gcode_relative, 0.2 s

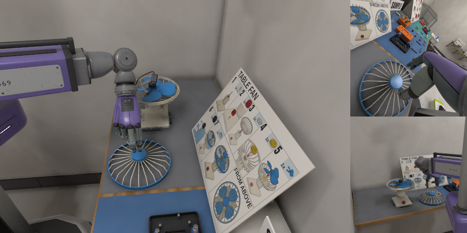R 471 245 115, 0 1 -100, 41 -91 -1, 66, tips 15 7 122, 24 88 123, 7 89 123, -8 32 78, -18 32 70. Camera 717 -220 596, -21 77 -61, 96 27 1

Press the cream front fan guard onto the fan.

G91 G1 X0.6 Y-1.6 Z-15.8 A0.1 B0.1 C-1.6 S66.8
